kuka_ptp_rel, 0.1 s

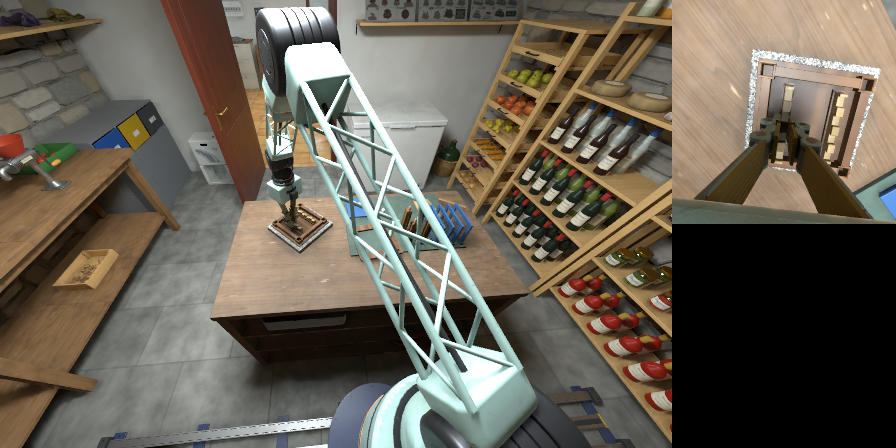R joints -24 57 88 0 35 -22, 828 355 927, -1 0 -100, 71 -70 0, 11. Torso joints 278. Base. Head -5 47. Camera 59 204 1707, 68 -5 -73, -8 -100 0

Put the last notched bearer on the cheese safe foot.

PTP_REL {A1 -0.07, A2 0.02, A3 0.25, A4 -0.21, A5 -0.51, A6 0.25}
GRIP(0.0)
